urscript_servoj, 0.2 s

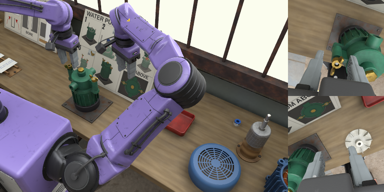R joints 135 31 60 99 96 99 -134, 475 -114 231, 1 0 -100, -36 -93 0, 44. L joints 140 33 52 109 -27 -89 83, 450 127 196, 0 0 -100, 0 -100 0, 44. Torso joints 675. Base. Camera -149 -490 863, 62 30 -72, 46 -89 2
servoj([2.3572, 0.5460, 1.0502, 1.7340, 1.6723, 1.7276, -2.3311]) # right
rq_move(135) # right
servoj([2.4411, 0.5845, 0.9152, 1.8969, -0.4629, -1.5561, 1.4419]) # left
rq_move(136) # left
set_torso([0.675])
set_base([0.000, 0.000, 0.0000])

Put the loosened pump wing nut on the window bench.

servoj([2.3568, 0.5443, 1.0505, 1.7330, 1.6724, 1.7278, -2.3306]) # right
servoj([2.4435, 0.5836, 0.9140, 1.9292, -0.4774, -1.5306, 1.4577]) # left
set_base([0.000, 0.000, 0.0001])
